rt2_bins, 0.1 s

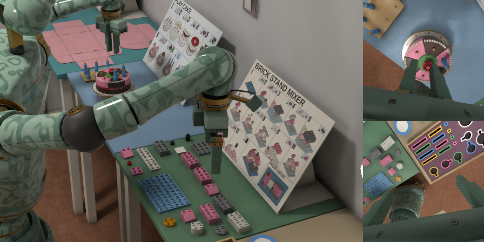R 604 -355 339, 0 0 -100, 0 -100 0, 110. L 346 570 178, 1 -1 -100, 76 -64 1, 23. Base. Camera 461 -1454 1081, 6 86 -51, 100 -6 1

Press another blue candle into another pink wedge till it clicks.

0 128 128 128 128 128 128 0 114 144 122 128 128 128 201 128 128 128
